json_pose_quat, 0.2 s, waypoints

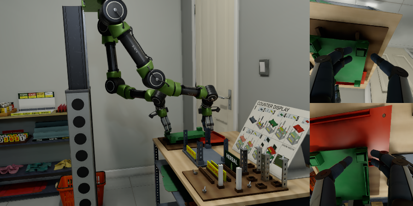R 609 -83 83, 4 0 -100, 1 -100 0, 40, tips 0 -29 146, 12 29 147, -12 29 147. L 392 38 77, 26 0 -96, -2 100 0, 41, tips 0 30 145, 12 -28 147, -12 -28 147. Base. Camera 16 -1549 474, 19 97 -14, 98 -19 -3
{"right": {"position": [0.609, -0.083, 0.083], "rotation": [0.002, 1.000, 0.005, 0.020], "gripper": 0.040, "thumb": [0.000, -0.029, 0.146], "index": [0.012, 0.029, 0.147], "middle": [-0.012, 0.029, 0.147]}, "left": {"position": [0.392, 0.038, 0.077], "rotation": [0.134, -0.009, 0.991, -0.001], "gripper": 0.041, "thumb": [0.000, 0.030, 0.145], "index": [0.012, -0.028, 0.147], "middle": [-0.012, -0.028, 0.147]}, "base": [0.000, 0.000, 0.000]}

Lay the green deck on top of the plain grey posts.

{"right": {"position": [0.609, -0.084, 0.068], "rotation": [0.002, 1.000, 0.004, 0.021], "gripper": 0.041, "index": [0.012, 0.028, 0.147]}, "left": {"position": [0.392, 0.038, 0.061], "rotation": [0.133, -0.009, 0.991, -0.001], "index": [0.012, -0.029, 0.147]}}
